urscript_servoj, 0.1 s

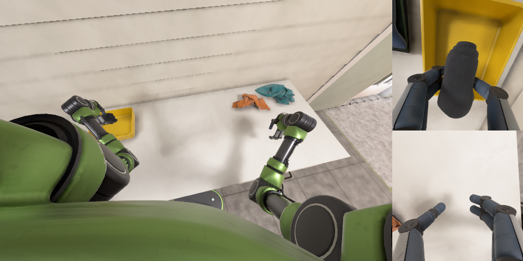R joints 19 12 107 17 -82 156, 561 -348 946, 0 0 -100, -99 -15 0, 45, tips 0 -32 145, 12 31 147, -12 31 147. L joints 58 21 93 19 -78 154, 414 677 948, 1 1 -100, 87 49 1, 18, tips 0 18 145, 12 -17 146, -12 -18 146. Torso joints 658. Base. Camera 97 16 1645, 47 11 -88, 22 -97 0
servoj([0.3244, 0.2023, 1.8672, 0.2978, -1.4321, 2.7246]) # right
rq_move(164) # right
set_thumb([0.000, -0.032, 0.145]) # right
set_index([0.012, 0.031, 0.147]) # right
set_middle([-0.012, 0.031, 0.147]) # right
servoj([1.0036, 0.3693, 1.6309, 0.3254, -1.3603, 2.6824]) # left
rq_move(219) # left
set_thumb([0.000, 0.018, 0.145]) # left
set_index([0.012, -0.017, 0.146]) # left
set_middle([-0.012, -0.018, 0.146]) # left
set_torso([0.658])
set_base([0.000, 0.000, 0.0000])

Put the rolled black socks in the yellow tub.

set_thumb([0.000, -0.032, 0.146]) # right
set_index([0.012, 0.030, 0.147]) # right
set_middle([-0.012, 0.030, 0.147]) # right
servoj([0.9989, 0.3696, 1.5238, 0.3344, -1.2553, 2.6442]) # left
rq_move(248) # left
set_thumb([0.000, 0.015, 0.144]) # left
set_index([0.012, -0.015, 0.146]) # left
set_middle([-0.012, -0.016, 0.146]) # left
